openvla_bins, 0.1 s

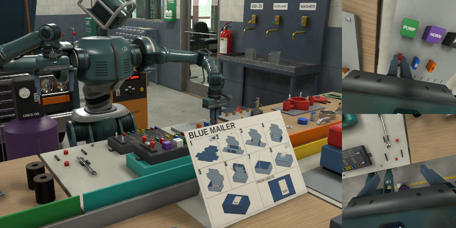R -430 -90 1352, 0 96 28, -84 16 -52, 110. L 208 36 1756, 1 96 28, -84 16 -52, 9. Base. Camera 1431, 0 -96 -29

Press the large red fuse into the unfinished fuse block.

128 128 128 128 128 128 255 128 128 128 128 128 128 0 128 128 128
